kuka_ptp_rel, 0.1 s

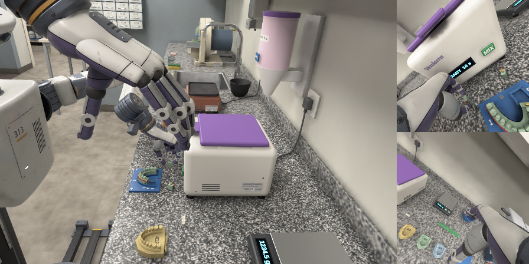R joints 132 59 -76 87 -88 108 -151, 474 -364 375, 0 0 -100, 100 0 0, 96, tips 15 -12 123, 21 106 124, 4 106 125, -13 107 122, -28 104 102. L joints 100 40 -98 128 53 -84 92, 499 101 23, 9 0 -100, -100 -2 -9, 13, tips 15 -27 124, 15 -67 126, 7 -43 74, -10 -40 66, -21 -39 59. Torso joints 592. Camera 527 -660 529, 7 89 -46, 100 -6 5

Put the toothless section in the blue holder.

L: PTP_REL {A1 -0.12, A2 0.01, A3 -0.07, A4 -0.09, A5 -0.16, A6 0.10, A7 -0.03}
L: GRIP(13.8)
